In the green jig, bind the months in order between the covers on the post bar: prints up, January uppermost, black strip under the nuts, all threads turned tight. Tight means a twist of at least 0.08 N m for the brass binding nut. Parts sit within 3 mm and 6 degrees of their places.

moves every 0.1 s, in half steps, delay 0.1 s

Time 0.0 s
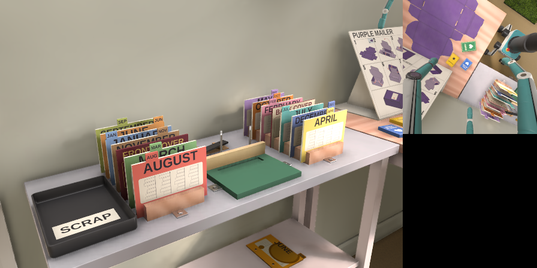C521 R640516478500600500414500450175t500404700i583548700m417548700e714429432

R498498496
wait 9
B500503500
B499512500
B498525500
B497538500
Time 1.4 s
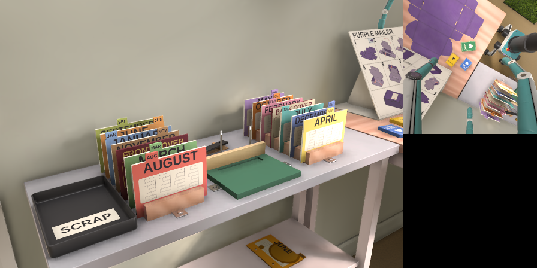C521 R639516477500600499413499450175t500404700i583548700m417548700e713429431

B496549501
B496557501
B495562501
B495564500
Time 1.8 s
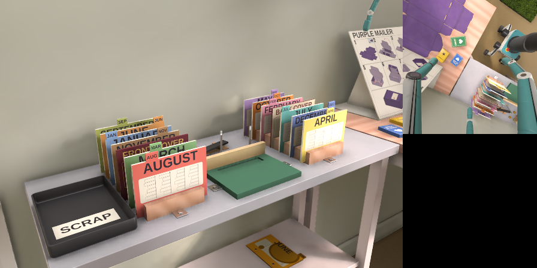C521 R623516466500600500414500450175t500404700i583548700m417548700e696427421

B495565500
B495562500
B495558501
B496551501
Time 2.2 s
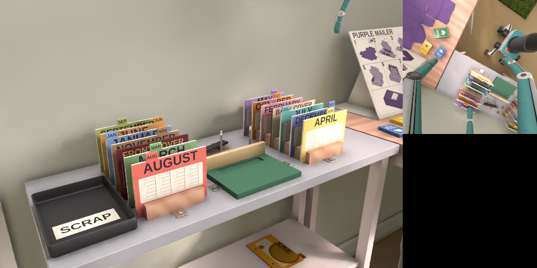C521 R599516450500600500414500449175t500404700i583548700m417548700e674428405

B497543501
B498532500
B498520500
hold
